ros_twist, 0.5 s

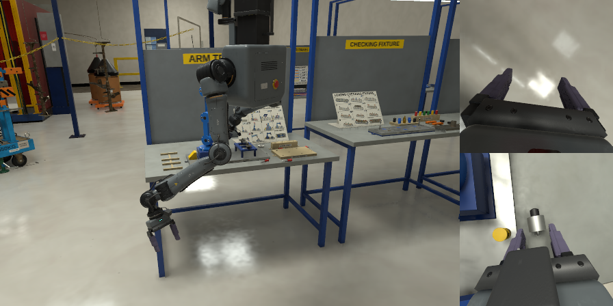R 565 -381 818, 41 33 -85, 83 -51 21, 51. L 71 529 669, -42 -4 -91, 9 99 -8, 94. Base. Camera -893 1245 1456, 61 -73 -31, -77 -64 -2

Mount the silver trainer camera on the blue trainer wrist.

right_twist: {linear: {x: 0.030, y: 0.024, z: -0.061}, angular: {x: 0.00, y: 0.00, z: 0.00}}
right_gripper: {position: 0.051}
left_twist: {linear: {x: 0.000, y: 0.000, z: 0.000}, angular: {x: 0.00, y: 0.00, z: 0.00}}
left_gripper: {position: 0.094}
cmd_vel: {linear: {x: 0.000, y: 0.000}, angular: {z: 0.000}}
